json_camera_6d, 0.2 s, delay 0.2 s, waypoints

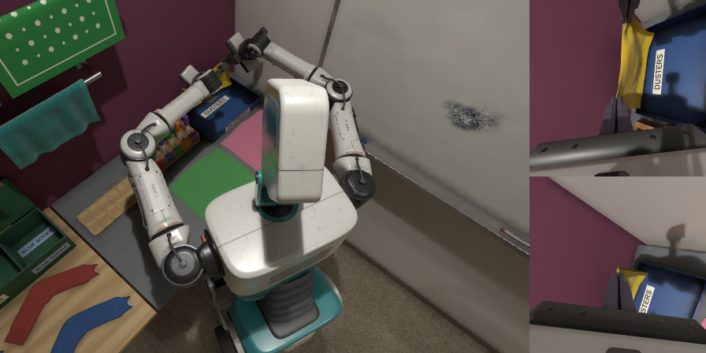R -150 -449 1309, -51 -9 85, 58 69 42, 2. L -274 -324 1220, -43 -18 88, 67 60 45, 2. Base. Camera 1799, 8 -53 -85
{"right": {"position": [-0.150, -0.449, 1.309], "rotation": [0.629, -0.717, 0.302, 0.585, 0.691, 0.425], "gripper": 0.002}, "left": {"position": [-0.274, -0.324, 1.220], "rotation": [0.609, -0.781, 0.136, 0.665, 0.597, 0.448], "gripper": 0.002}, "base": [0.000, 0.000, 0.000]}

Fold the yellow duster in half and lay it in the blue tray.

{"right": {"position": [-0.155, -0.449, 1.318], "rotation": [0.629, -0.717, 0.301, 0.584, 0.691, 0.425], "gripper": 0.001}, "left": {"position": [-0.279, -0.322, 1.227], "rotation": [0.606, -0.784, 0.134, 0.669, 0.593, 0.447], "gripper": 0.001}, "base": [0.000, 0.000, 0.000]}
